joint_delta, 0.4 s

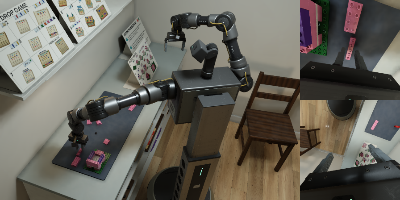R joints 155 -14 -132 84 -26 67 -155, 453 61 1299, 0 0 -100, 0 100 0, 110. L joints 77 113 -120 88 -48 7 36, 82 741 849, 0 0 -100, 50 87 0, 30. Torso joints 788. Base. Camera -1102 649 2266, 73 -21 -66, -22 -97 6

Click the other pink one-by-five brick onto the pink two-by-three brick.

R500499500499500501500500 L507493481493513501502500 B500500500
